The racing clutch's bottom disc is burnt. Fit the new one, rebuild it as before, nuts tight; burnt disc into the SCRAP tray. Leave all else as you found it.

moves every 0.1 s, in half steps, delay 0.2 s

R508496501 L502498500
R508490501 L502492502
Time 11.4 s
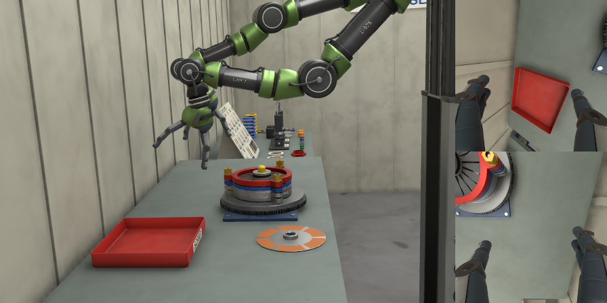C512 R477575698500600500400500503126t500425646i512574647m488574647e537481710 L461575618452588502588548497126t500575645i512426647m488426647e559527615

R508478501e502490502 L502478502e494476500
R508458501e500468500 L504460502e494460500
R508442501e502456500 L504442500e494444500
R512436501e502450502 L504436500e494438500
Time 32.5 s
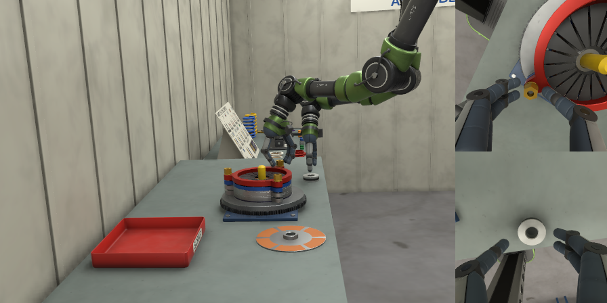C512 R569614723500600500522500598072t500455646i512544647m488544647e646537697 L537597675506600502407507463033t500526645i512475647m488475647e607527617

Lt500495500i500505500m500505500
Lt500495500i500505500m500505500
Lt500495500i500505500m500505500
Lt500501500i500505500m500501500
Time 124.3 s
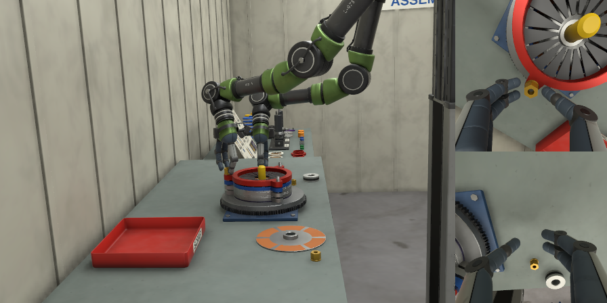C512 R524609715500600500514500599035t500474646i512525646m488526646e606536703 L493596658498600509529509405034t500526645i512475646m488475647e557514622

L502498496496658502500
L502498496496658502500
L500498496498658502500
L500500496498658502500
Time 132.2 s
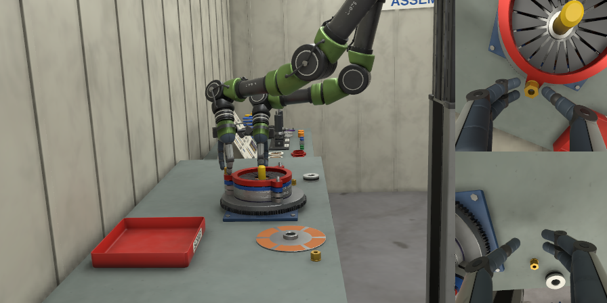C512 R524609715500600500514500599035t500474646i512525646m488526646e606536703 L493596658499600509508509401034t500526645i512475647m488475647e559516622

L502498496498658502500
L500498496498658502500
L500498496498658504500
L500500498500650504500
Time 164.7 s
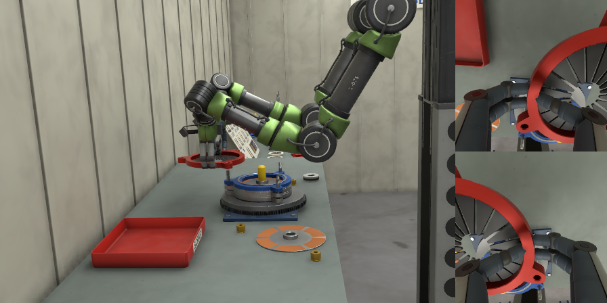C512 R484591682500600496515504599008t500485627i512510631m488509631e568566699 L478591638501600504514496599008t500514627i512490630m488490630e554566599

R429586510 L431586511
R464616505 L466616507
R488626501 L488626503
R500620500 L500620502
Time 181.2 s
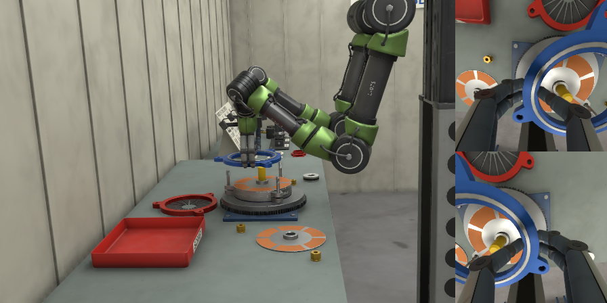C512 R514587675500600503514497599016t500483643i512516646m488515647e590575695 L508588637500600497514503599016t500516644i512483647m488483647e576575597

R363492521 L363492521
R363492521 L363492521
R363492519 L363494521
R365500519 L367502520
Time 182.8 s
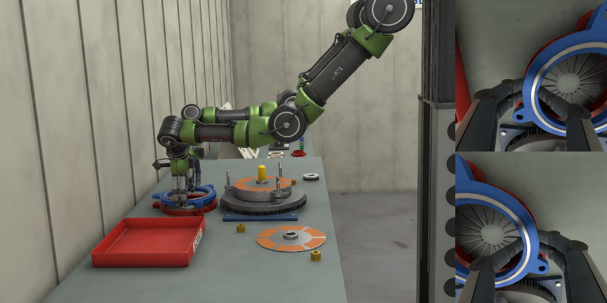C512 R463618683500600503514497599016t500482643i512516646m488515647e553554698 L457618644500600497514503599016t500516644i512483647m488483647e539554605

Rt500528486
R504500500 Lt500470485m500530484
hold
hold
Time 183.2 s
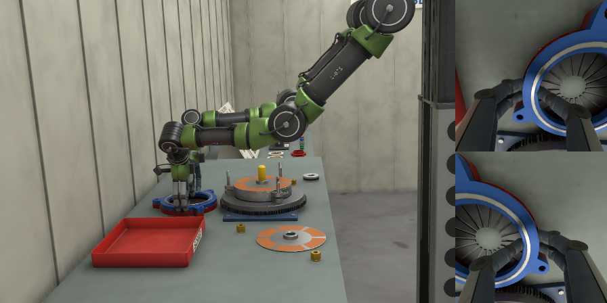C512 R463621682500600503514497599016t500483643i512516646m488515647e552554697 L458621644499600497514503599016t500516644i512483647m488483647e539554605

R504502500t500522491i500479490m500477489 L504502500t500477490i500524489m500523489
Rt500508497i500493497m500492497 Lt500492497i500508497m500508497
Rt500499500i500501500m500501500 L504502500t500501500i500499500m500499500
Rt500498500i500502500m500502500 Lt500502500i500498500m500498500
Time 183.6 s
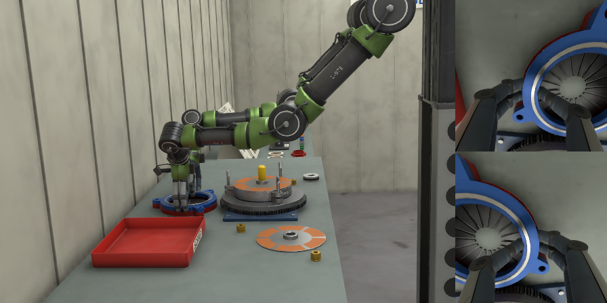C512 R463621683500600503514497599016t500482643i512516646m488516647e552553698 L458621644499600497514503599016t500516644i512483647m488483647e539553605

Rt500497500i500503500m500503500 Lt500503500i500497500m500497500
Rt500496500i500503500m500503500 Lt500504500i500497500m500497500
Rt500492501i500507500m500509500 Lt500509501i500492500m500493500
Rm500507500 Lt500507501i500494500
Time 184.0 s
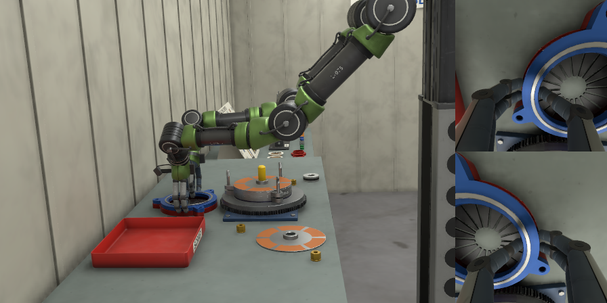C512 R463622682500600503514497599023t500479643i512519646m488519647e552553698 L458622644499600497514503599023t500519644i512480647m488480647e538553605

Rt500497502 Lm500496500
hold
R504494500 L502494500i500500499
R502474500 L502476500
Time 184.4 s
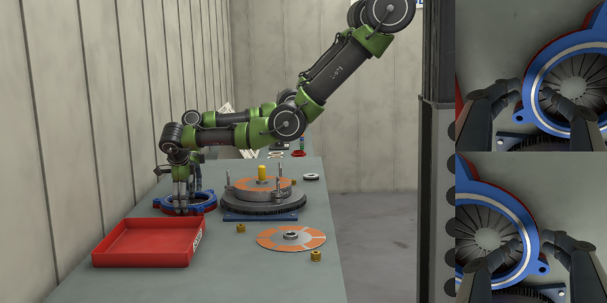C512 R463622682500600503514497599036t500473645i512525647m488526647e552553697 L458622644499600497514503599036t500527645i512474647m488474647e539553605

R502452500 L502454496
R502434500 L500436478
R504430500t500499500 L499430458
R504446500 L495444440
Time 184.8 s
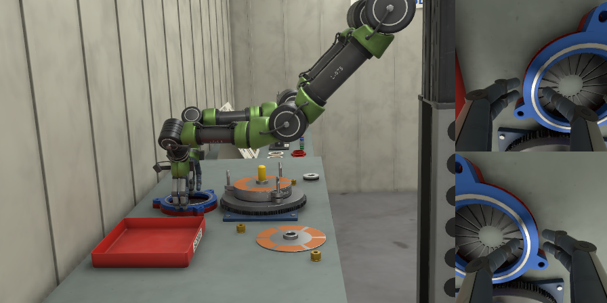C512 R463618682500600503514497599035t500473646i512526647m488526647e552554697 L458618644499600497514503599036t500527645i512474646m488474647e539554605

L493468436
L494486450
hold
hold
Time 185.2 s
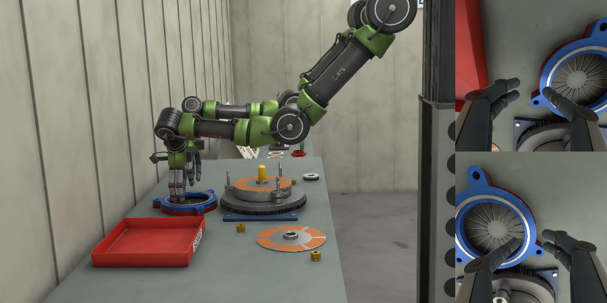C512 R464610682500600503514497599036t500473646i512526647m488526647e553554697 L457610635499600497514503599036t500527645i512474646m488474647e540555602

hold
hold
hold
hold
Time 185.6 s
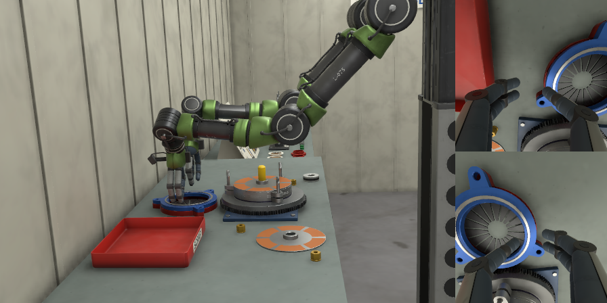C512 R463610682500600503514497599036t500473646i512526647m488526647e553554697 L456610633499600497514503599036t500527645i512474646m488474647e539555600

Rt500498501i500503501m500502501
Rt500486503i500514503m500514503
Rt500473504i500531504m500528503
Rt500459500i500537501m500541500
Ri500534497m500531498
Rt500478496i500521496m500522496
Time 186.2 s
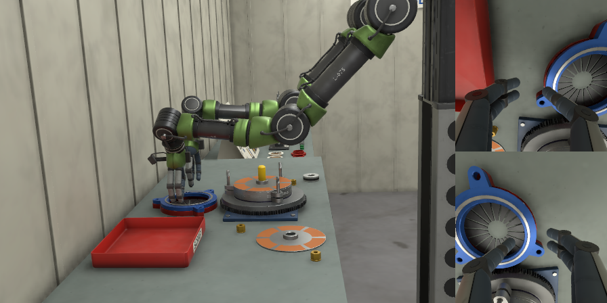C512 R463610682500600503514497599062t500460649i512539650m488539650e553554697 L456610633499600497514503599036t500527645i512474646m488474647e539555600

Ri500511497
Rt500496498
hold
R502486500t500508499i500492499m500492499 L506486498
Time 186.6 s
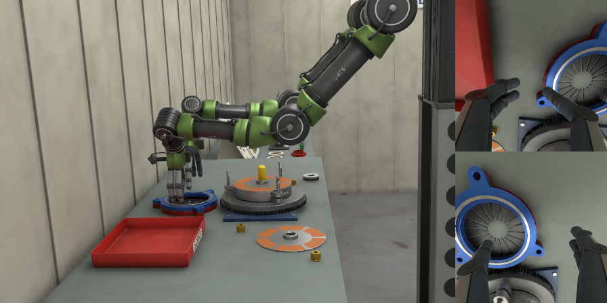C512 R463610682500600503514497599126t500426646i512572647m488572648e553554697 L456610633499600497514503599036t500527645i512474646m488474647e539555600

R502464500500502500500t500511500i500488500m500488500 L510462497
R504444500500504500500t500511499 L529442490502500500500
R506432498500504500500t500511499i500490499m500490499 L560436477504500500500
R514430495500506500500t500511500i500490500m500490500 L592446465
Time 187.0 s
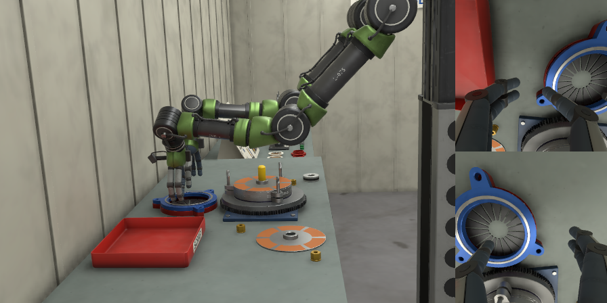C512 R463608682500600503514497599117t500432646i512566647m488566647e553554697 L456608632499600497514503599036t500527645i512474646m488474647e540555600

R521430490500506500500t500513500i500489499m500489499 L615466457504500500500
R533436483500506500500t500513500i500488500m500489500 L627484452506500498500
R544446478500506500500t500512496i500488497m500489497 L632494449
R554460474498506500500t500512490i500488492m500488492 L634498449504500498500
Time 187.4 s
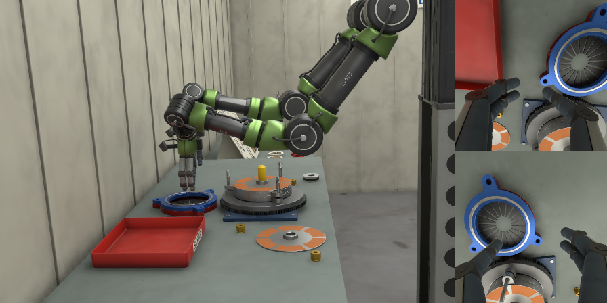C512 R465598682500600503517497598091t500446645i512554647m488554647e554555697 L468599628499600499514501599036t500527645i512474646m488474647e549563597

R560472471498506500500t500513485i500487486m500487487 L634500449504500498500
R566482469498506500500t500508494i500494497m500494497 L635500451506500502500
R568490467500506498500t500512497i500491498m500491498 L635500451506500506500
R568494467500506498500t500502496i500497494m500496494 L625500454507500511500
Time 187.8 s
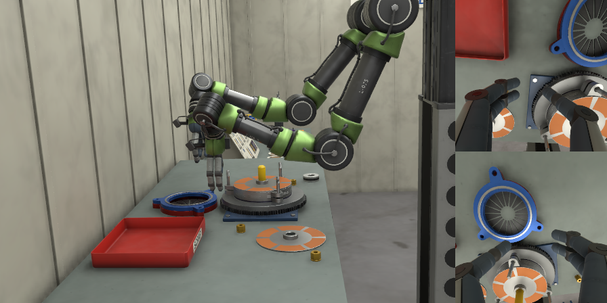C512 R472590678500600502520498598058t500462637i512537639m488538639e559559696 L489599620499600502514499599036t500527645i512474646m488474647e567573592

R568498467500506500500i500498493m500498493 L609500461505500514500
R568500467498506500500i500501494m500500494 L580498472503500514500
R568500467498506500500t500506497i500496497m500496497 L547498484
R568500467498506500500t500499500i500500499m500500499
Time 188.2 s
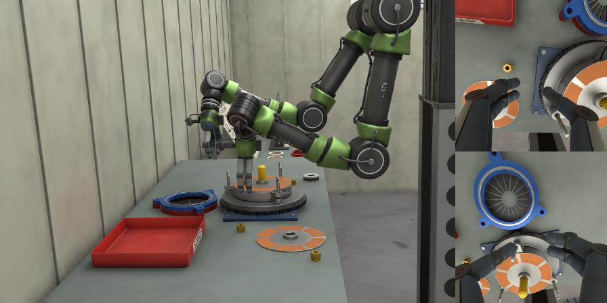C512 R482589673500600502524498597044t500469631i512530632m488530633e567565694 L508599613494600505514496599036t500527645i512474646m488474647e589578588

R568500469500506500500t500499500 L508500499
R568500469500506500500
R568498467500506498500
R570498466498508498500
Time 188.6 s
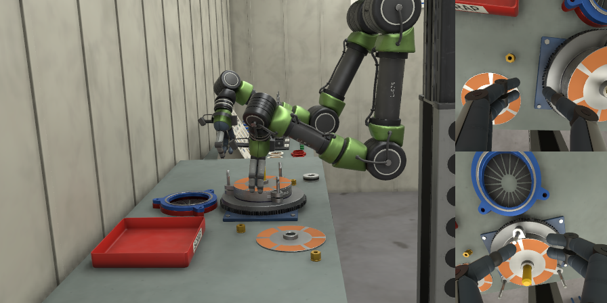C512 R493589667500600502527499596044t500469629i512530630m488530630e576570692 L514599611490599506515495599036t500527645i512474646m488474647e596579588

R570500466
R568502467498506500500
R568506467500506500500
R564516469500506500500
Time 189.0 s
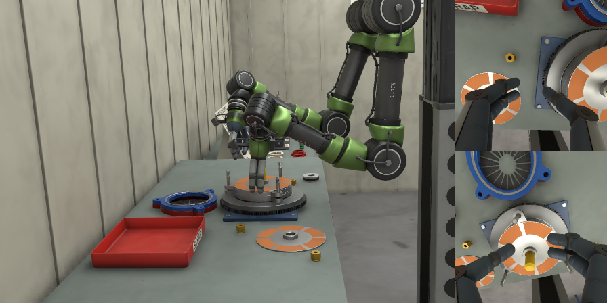C512 R504589662500600501531499595046t500468629i512531630m488531630e585573691 L514599611490599506515496599036t500527645i512474646m488474647e596579588

R562528471500506500500
R552542476498506500500
R543552481498506500500
R531562488498506500500
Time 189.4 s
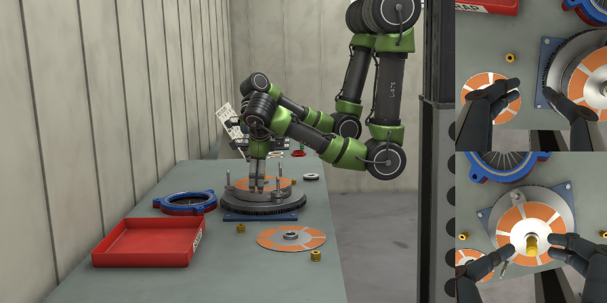C512 R514592657500600501534499594046t500468629i512531630m488531630e594576691 L514599611490599506515496599036t500527645i512474646m488474647e596579588

R519568492500506500500
R512564495500506500500
R506554498500506500500
R504542500
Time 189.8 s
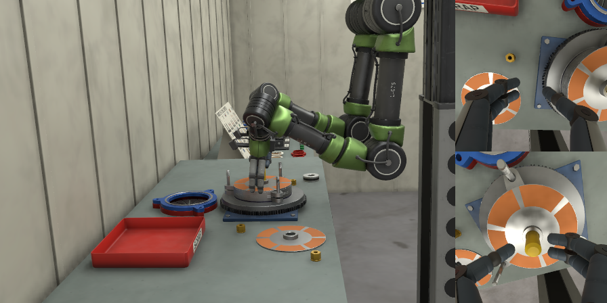C512 R519601654500600500537500593046t500468629i512531630m488531630e602578693 L514599611490599506515496599036t500527645i512474646m488474647e596579588

R502534500
R504526502
hold
hold
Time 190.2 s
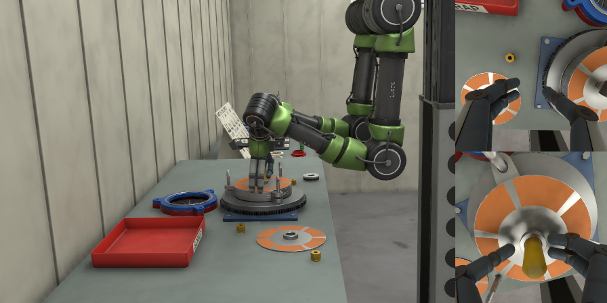C512 R520609654500600501539499592046t500468629i512531630m488531630e606579694 L514599611490599506515496599036t500527645i512474646m488474647e596579588

R502506502500500500500t500499501
hold
Rt500499502
hold
hold
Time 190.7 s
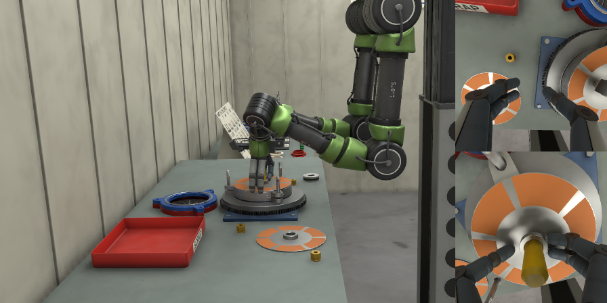C512 R520610654500600500539501592045t500469628i512531630m488531630e606579694 L514599611490599506515496599036t500527645i512474646m488474647e596579588

hold
Rt500498502
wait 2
Rt500504501i500495500m500495500
hold
Rm500495500
Rt500504500i500501500m500500501
Rt500504500i500501500
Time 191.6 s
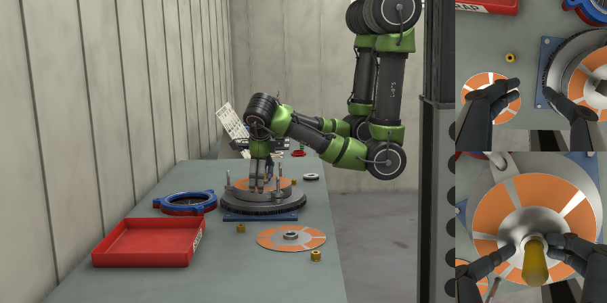C512 R520610653499600499539501592041t500470629i512528630m488528630e606579694 L514599611490599506515496599036t500527645i512474646m488474647e596579588

Rt500504500m500501500
Rt500504501
Rt500504501
Rt500504501
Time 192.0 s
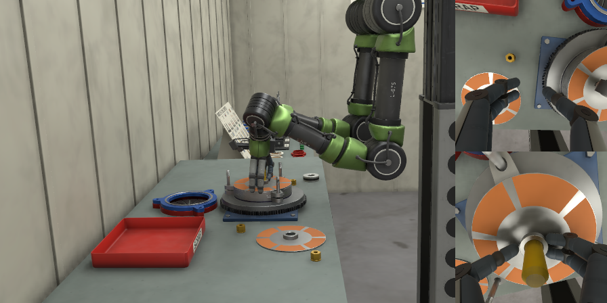C512 R520610653500600499539501592036t500475628i512529630m488528630e606579694 L514599611490599506515496599036t500527645i512474646m488474647e596579588

Rt500504501
Rt500503499i500497499m500497499
Rt500511494i500489496m500489496
Rt500518488i500483493m500483493
Rt500520487i500482493m500482493
R504498502t500520487m500482493
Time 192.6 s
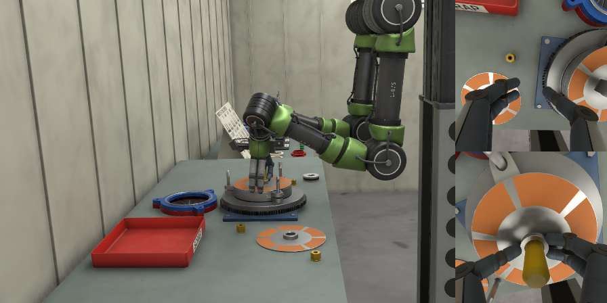C512 R520610653500600500539500592031t500479627i512527630m488527630e606579694 L514599611490599506515496599036t500527645i512474646m488474647e596579588

R504492502
R504484502502500500500
R502474502506500498500m500481492
R502464502508500497500
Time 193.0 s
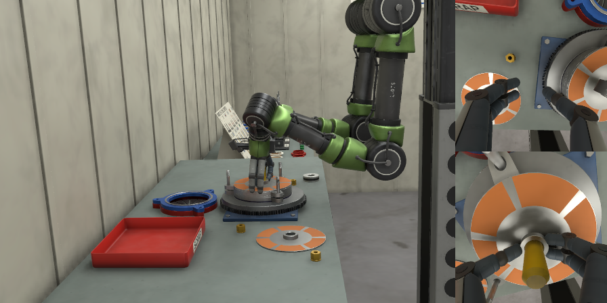C512 R520610654500600501539499592030t500480627i512527630m488527630e606579694 L514599611490599506515496599036t500527645i512474646m488474647e596579588

R502454502
R504448502t500519489i500482491
R502446502 L502500502
R502444502
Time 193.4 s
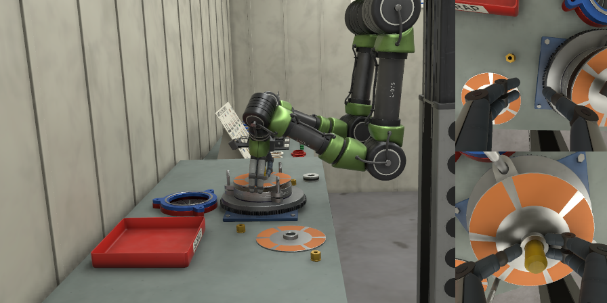C512 R520606654502600505539495592030t500480627i512527631m488526631e604578693 L514599611490599506515495599036t500527645i512474646m488474647e596579588

R504440502
R504442502
R504446502
R500454502
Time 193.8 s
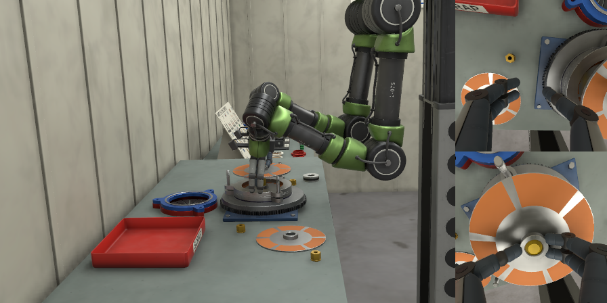C512 R520599654502600505539495592030t500480627i512527631m488526631e601578692 L514599611490599506515496599036t500527645i512474646m488474647e596579588

R492460503
R474468504
R446478508
R417488513
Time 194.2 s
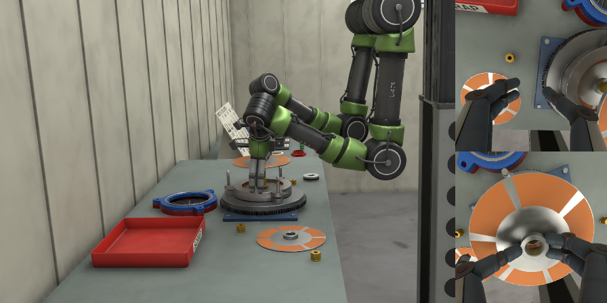C512 R519591654502600504539495592030t500480627i512527631m488526631e598577691 L514599611490599506515496599036t500527645i512474646m488474647e596579588

R389492517
R373494520
R363494521t500518490i500481490m500481489
R359492521
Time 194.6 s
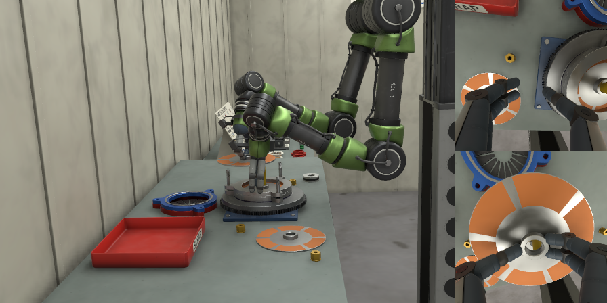C512 R506590656502600504539495592030t500480627i512527631m488526631e588574689 L514599611490599506515496599036t500527645i512474646m488474647e596579588

R357492521
R357494523
R359496523
R375518520
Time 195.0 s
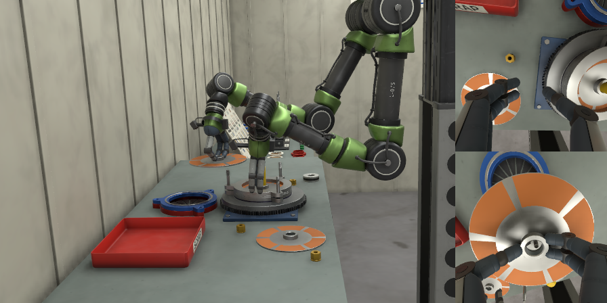C512 R483590659503600504539495592030t500480627i512527631m488526631e570566688 L514599611490599506515496599036t500527645i512474646m488474647e596579588

R401554516
R437590511
R468610507
R490608503
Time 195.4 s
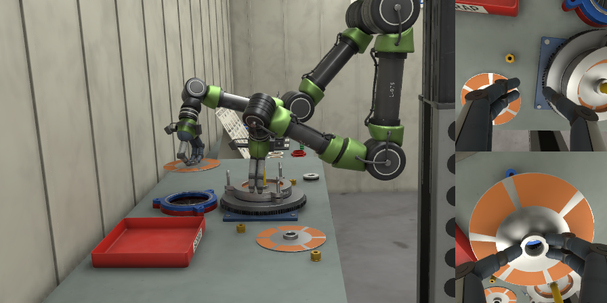C512 R463595662503600504539495592030t500480627i512527631m488526631e554555688 L514599611490599506515496599036t500527645i512474646m488474647e596579588

R500592502t500518491i500481489
R502570500
R504548500
R504532500498500502500
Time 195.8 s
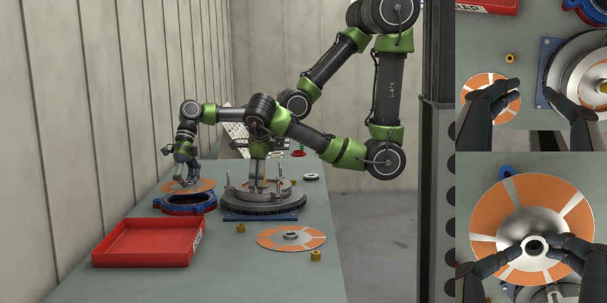C512 R460612663502600505539495592030t500480627i512527631m488526631e552553688 L514599611490599506515496599036t500527645i512474646m488474647e596579588

R504522500496500502500
R504516500
hold
hold
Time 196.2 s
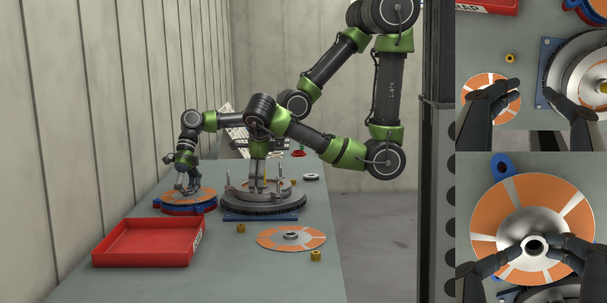C512 R460619662502600503539496592030t500480627i512527631m488526631e552553688 L514599611490599506515496599036t500527645i512474646m488474647e596579588

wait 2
R502498502t500514494i500485492m500485492
Rt500505498i500495498m500494498
Rt500499500i500501500m500501500
Rt500498500i500502500m500502500
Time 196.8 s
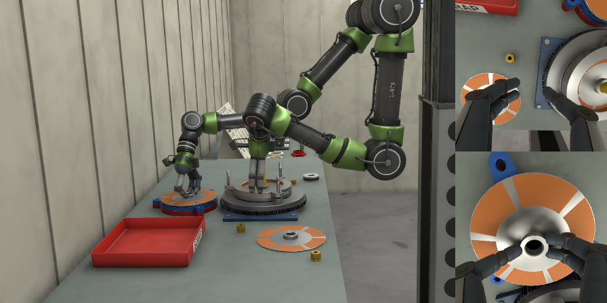C512 R460620662501600503539497592030t500480627i512527631m488526631e552553688 L514599611490599506515496599036t500527645i512474646m488474647e596579588

Rt500497500i500503500m500503500
Rt500496500i500504500m500504500
Rt500491500i500505501m500505500
Rt500490501i500502499m500502499
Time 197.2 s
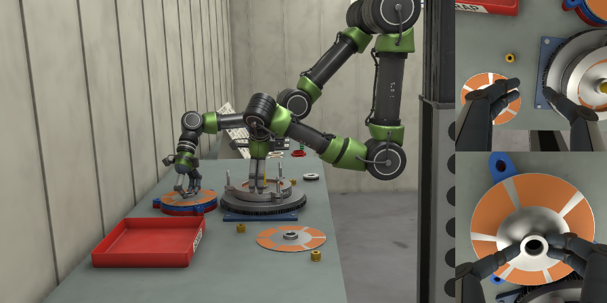C512 R460620662501600503539497592036t500476628i512529631m488529631e552553688 L514599611490599506515496599036t500527645i512474646m488474647e596579588

Rt500490501i500500499m500500499
Rt500493502
R504496500t500495502i500499500
R504480500
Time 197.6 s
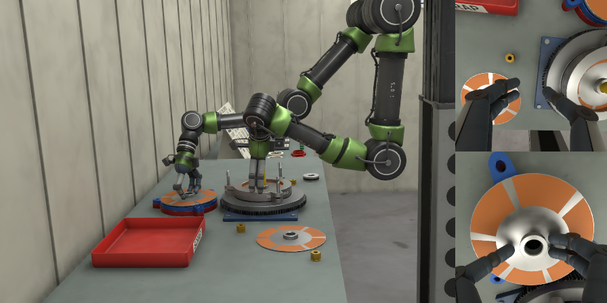C512 R460620663501600503539497592048t500467628i512532631m488532631e552553688 L514599611490599506515496599036t500527645i512474646m488474647e596579588

R504462500
R502444500t500502500
R502440500t500504500
R504454500
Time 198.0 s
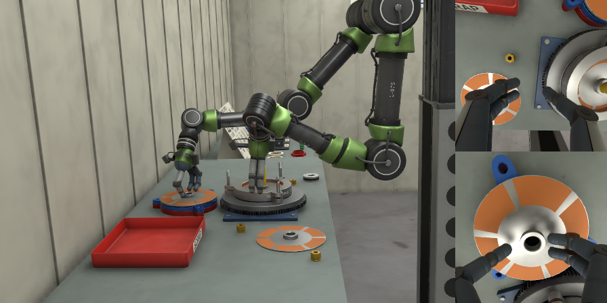C512 R460617662501600503539497592051t500463630i512531631m488531631e552553688 L514599611490599506515496599036t500527645i512474646m488474647e596579588

hold
R502488502
hold
hold
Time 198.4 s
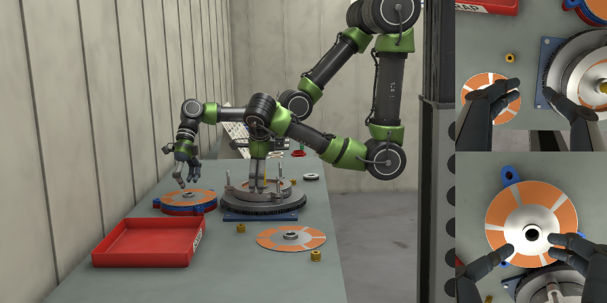C512 R460610662501600503539497592047t500467630i512531631m488531631e553554688 L514599611490599506515496599036t500527645i512474646m488474647e596579588

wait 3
Rt500499502i500502502m500501502
Rt500489510i500511510m500510510
Rt500474516i500526516m500526516
Rt500465513i500532514m500532514
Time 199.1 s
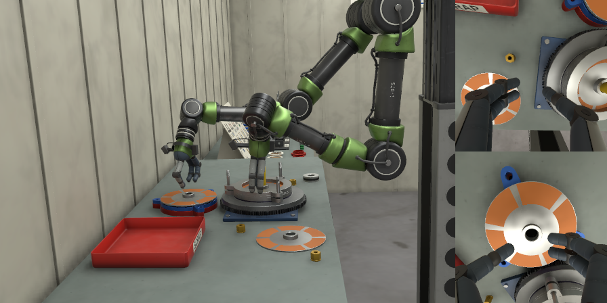C512 R460610662501600503539497592049t500466631i512532632m488532632e553553689 L514599611490599506515496599036t500527645i512474646m488474647e596579588

Rt500471506i500526507m500527507
Ri500514501
Rt500492499i500509499m500509499
hold
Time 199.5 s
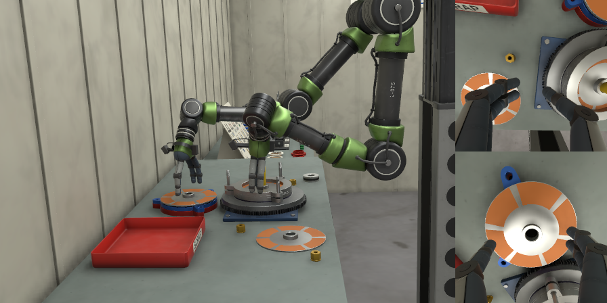C512 R460610662501600503539497592120t500430646i512567648m488567648e553553689 L514599611490599506515496599036t500527645i512474646m488474647e596579588

hold
R502480500t500509500i500491500m500492500
R502462500498498502500t500512500i500488500m500488500
R504446502t500511500i500489500m500489500
